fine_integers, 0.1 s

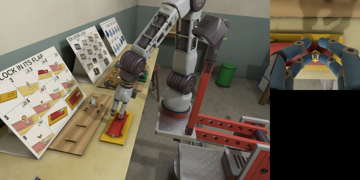R 601 307 44, 20 1 -98, 3 -100 -1, 12, tips 18 -14 147, 18 14 146, -18 14 147, -18 -13 147. Base. Camera 439 942 539, 12 -86 -49, -98 -19 8
60063,30668,4440,-31136,-519,-3207,1150,1844,-1395,14685,1842,1356,14645,-1842,1406,14684,-1842,-1348,14696,0,0,0

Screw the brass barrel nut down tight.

60121,30696,4451,-31116,-556,-3240,2176,1844,-1908,14683,1842,1934,14650,-1842,858,14124,-1842,-846,14129,1,-14,1
